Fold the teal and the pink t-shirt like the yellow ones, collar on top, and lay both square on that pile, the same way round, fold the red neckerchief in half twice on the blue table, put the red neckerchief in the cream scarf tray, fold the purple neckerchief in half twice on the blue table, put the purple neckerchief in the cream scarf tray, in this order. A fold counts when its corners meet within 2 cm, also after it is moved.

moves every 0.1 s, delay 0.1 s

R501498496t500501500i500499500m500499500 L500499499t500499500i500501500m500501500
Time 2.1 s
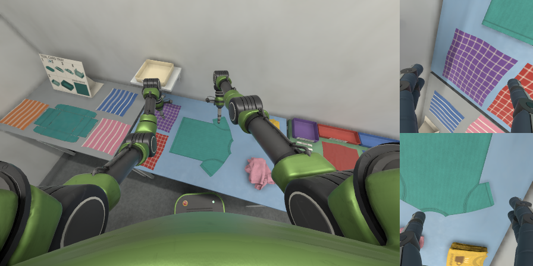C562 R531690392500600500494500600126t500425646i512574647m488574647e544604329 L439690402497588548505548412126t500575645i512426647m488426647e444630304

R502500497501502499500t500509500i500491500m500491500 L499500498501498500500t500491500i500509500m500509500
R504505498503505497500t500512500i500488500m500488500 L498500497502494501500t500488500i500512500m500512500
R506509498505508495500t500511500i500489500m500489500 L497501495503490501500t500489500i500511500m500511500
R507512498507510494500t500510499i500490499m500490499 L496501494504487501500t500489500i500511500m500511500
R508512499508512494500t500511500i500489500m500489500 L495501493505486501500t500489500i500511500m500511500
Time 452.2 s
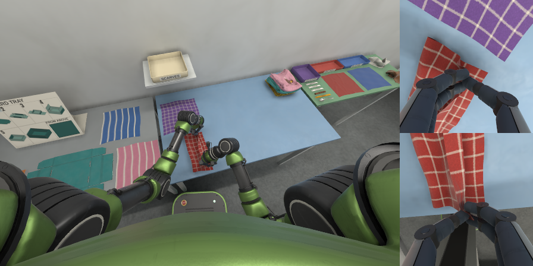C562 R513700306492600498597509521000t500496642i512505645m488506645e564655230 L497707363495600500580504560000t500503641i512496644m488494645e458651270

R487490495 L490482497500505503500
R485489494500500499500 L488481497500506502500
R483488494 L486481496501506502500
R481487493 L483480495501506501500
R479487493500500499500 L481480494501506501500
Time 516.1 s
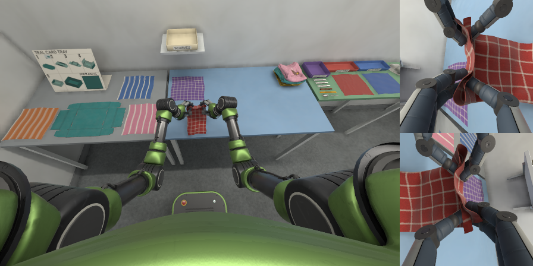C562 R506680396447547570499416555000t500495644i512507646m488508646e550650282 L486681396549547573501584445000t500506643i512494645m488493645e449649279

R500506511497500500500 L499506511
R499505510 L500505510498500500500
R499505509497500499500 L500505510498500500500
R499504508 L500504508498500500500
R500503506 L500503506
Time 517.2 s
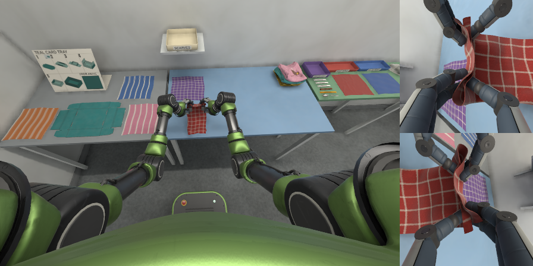C562 R506683402447551568498419559000t500495644i512507646m488508646e549646289 L486685402549550571501581442000t500506643i512494645m488493645e450645286

R500502502 L500501502499500500500
R500504505499500500500 L500504505
R500506507 L500506507498500500500
R500507507498500500500 L500507508
R500507507 L500508507498500500500
R500507507498500500500 L500508506498500500500
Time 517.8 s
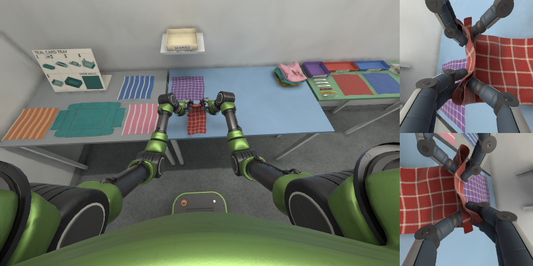C562 R505686405447551567498420560000t500495644i512507646m488508646e548645291 L486687404550552570501580440000t500506643i512494645m488493645e450644289

R500509505498500500500 L500508505498500500500
R500509504498500500500 L500508504498500500500
R501509503498500500500 L500509503497500500500
R501509503497500500500 L500509502
R501510502 L500509501497499500500
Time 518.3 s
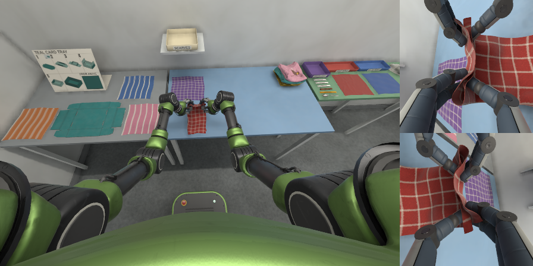C562 R506689407447553566498422562000t500495644i512507646m488508646e548643295 L486691407550554568501578438000t500506643i512494645m488493645e450642293

R500510500497500500500 L500510499t500486493
R500510497 L500509497497500500500
R500510494498500500500 L500509494
R500510490498500499500 L500509491498500500500
R500510488497500499500 L500509487498500500500
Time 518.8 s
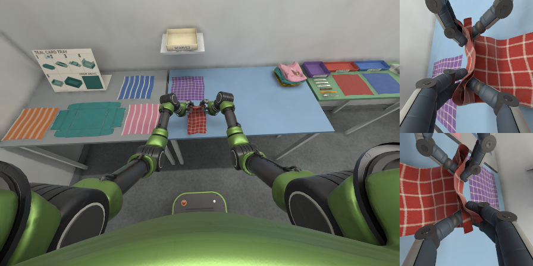C562 R506693406447555564498424565000t500495644i512507646m488508646e548642297 L486695406550556566501576435000t500506643i512494645m488492645e450641294

R500510486 L500509484498500500500
R500509485498500500500 L500508483498500499500
R501509483 L501507482498500499500
R501508482498500500500 L501506481
R501507481 L501507479498500500500
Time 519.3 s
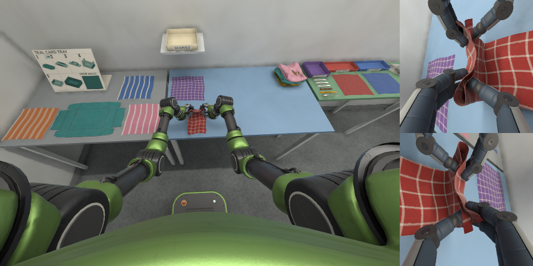C562 R506697401447557562498426567000t500495644i512507646m488508646e548644293 L486698400550557565502574433000t500506643i512494645m488493645e450643291

R500507480 L501506479
R500506479499500500500 L501506478
R500507478 L501505478499500500500
R501506479499500500500 L500505478
R501507479498500500500 L500505479498500500500
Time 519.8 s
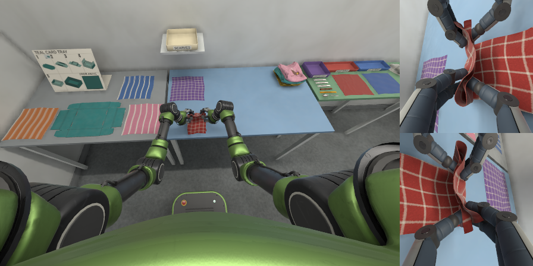C562 R506700394447559561498427568000t500495644i512507646m488508646e549647287 L487701393550559564502573432000t500506643i512494645m488492645e449647284

R501506481 L500506479
R500507482 L501506481
R500507483499500500500 L501506482499500500500
R500507484498500500500 L501506483499500500500
R501507485 L500506484498500500500
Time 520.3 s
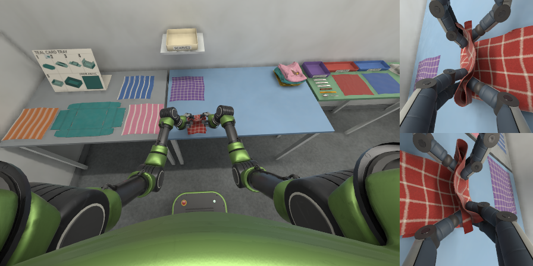C562 R506703387447560560498428570000t500495644i512507646m488508646e550650281 L487704385550560563502572430000t500506643i512494645m488492645e449650277

R501507486 L500506485
R501507486498500500500 L500506486498500500500
R500507487 L500506486
R500506487 L501505487498500500500
R500506488499500500500 L500506488
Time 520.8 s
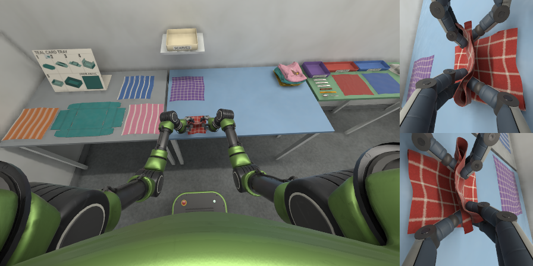C562 R506706382447561559498430571000t500495644i512507646m488508646e550652277 L487706380550561562502570429000t500506643i512494645m488492645e449652273

R500506489499500500500 L500506489
R501506490498500500500 L500505490499500500500
R500505491 L500505490
R501505491 L501504491499500500500
L500503493
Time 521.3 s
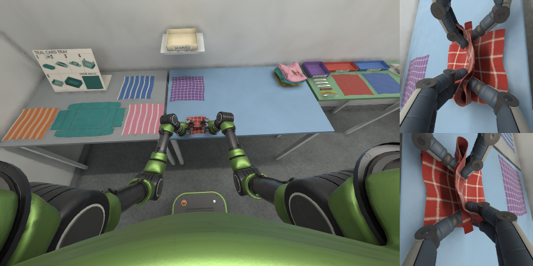C562 R506709378447563558498431573000t500495644i512507646m488508646e551653274 L487709376549562561502569428000t500505643i512494645m488492645e448652270

hold
R500500498 L500500498
hold
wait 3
R500500497 L500500497
R500502496 L500501496
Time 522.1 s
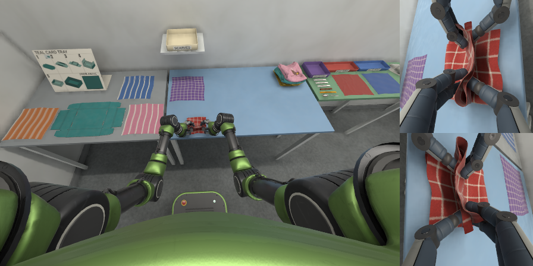C562 R506710377447563557498432573000t500495644i512507646m488508646e551653273 L487709375550563560502568427000t500505643i512494645m488492645e448653269

R500503494499500500500 L500503494499500500500
R500504493 L500503493
R500504492 L500504492
R500505491 L500504491
R500505491 L501504491
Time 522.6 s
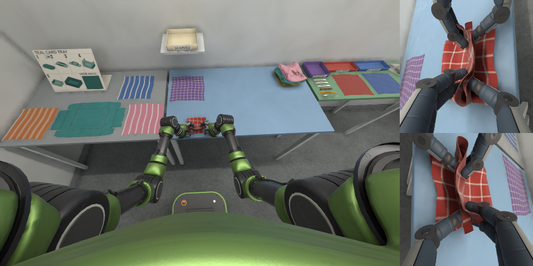C562 R506711375447563557498432574000t500495644i512507646m488508646e551653272 L487711373549563560502568427000t500505643i512494645m488492645e448653267

R500505491499500500500 L501504491499500500500
R501505492 L500504492
R500504493 L500503493
hold
R500501497
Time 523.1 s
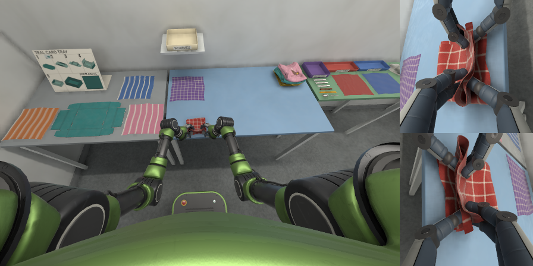C562 R507713372447564556498433574000t500495644i512507646m488508646e551654270 L487712370549564559502567426000t500505643i512494645m488492645e448654265

hold
hold
L500500499
R500499499
hold
hold
L500499499
R500498498
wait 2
R500499499
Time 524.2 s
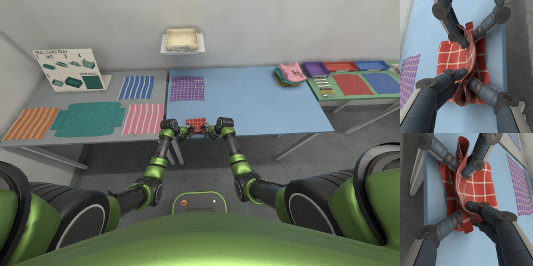C562 R507713371447564556498433574000t500495644i512507646m488508646e551654269 L487713370549564559502567426000t500505643i512494645m488492645e448654265

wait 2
R500499500t500504498i500495498 L500499500t500488494i500510495m500510496
R500498501t500499499i500499499m500500499 L500498501t500496498i500504498m500504498
R500497502t500494501i500504500m500504500 L500497502t500505502i500496501m500497501
R500497502t500492502i500506501m500505501 L500497502t500509502i500493501m500494501
R500497502t500491502i500507501m500506501 L500497502t500511502i500492501m500493501
R500497502i500506501m500505501 L500497502t500508501
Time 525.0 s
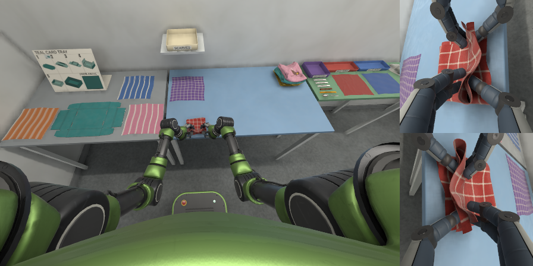C562 R507713372447564556498433574005t500489645i512511646m488511646e551654269 L487712370549564559502567426004t500511645i512490646m488489646e448654265

R500497502 L500496502
R500497501i500502500 Lt500501500
R500498499 L500497499
R501498496 L500499496
R501499493 L500499493
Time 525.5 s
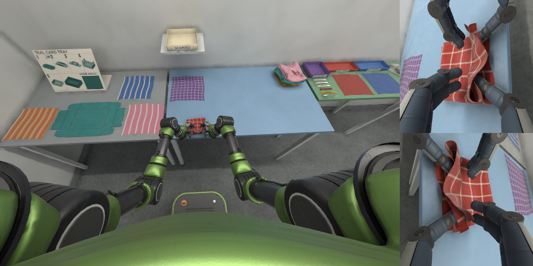C562 R507712373447564556498433574014t500484646i512515647m488515647e551654270 L487711371549564559502567426014t500517645i512485647m488485646e448654266

R501499492 L500500492
R500500491 L500499491
R500500490 L500500490
R500500489 L500500489
R500499489t500499500 L501500489
